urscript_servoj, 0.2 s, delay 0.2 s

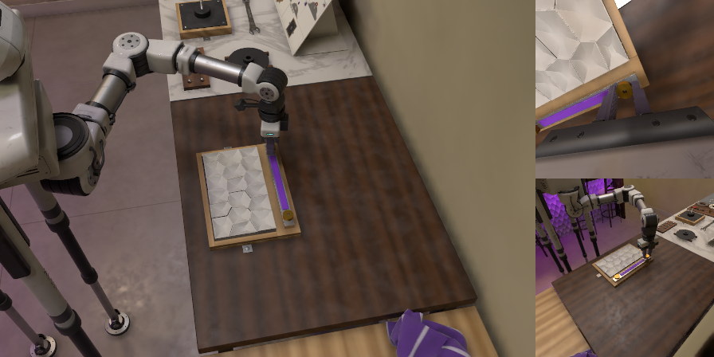R joints -64 94 92 102 86 88 163, 733 110 53, -1 0 -100, 36 93 0, 25. Torso joints 635. Base. Camera 413 -822 1154, 20 59 -78, 95 -31 0
servoj([-1.1114, 1.6470, 1.6038, 1.7871, 1.5006, 1.5273, 2.8417])
rq_move(197)
set_torso([0.635])
set_base([0.000, 0.000, 0.0000])

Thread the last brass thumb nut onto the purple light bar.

servoj([-1.1111, 1.6453, 1.6053, 1.7894, 1.5025, 1.5247, 2.8613])
rq_move(162)
set_base([0.000, 0.000, -0.0002])
